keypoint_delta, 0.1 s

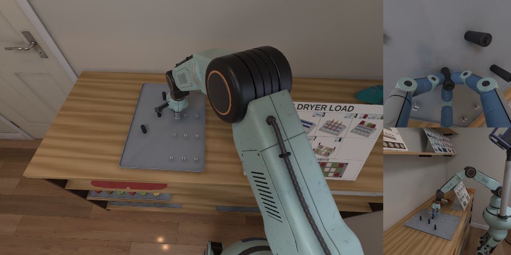R -70 652 532, -12 96 25, -9 -26 96, 11, tips 0 -13 145, 13 8 145, -12 7 145. Base. Camera 698, 0 83 56, 100 0 0

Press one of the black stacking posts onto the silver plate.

R500500500502505482498495518t500529479i464479466m535480467 B500500500
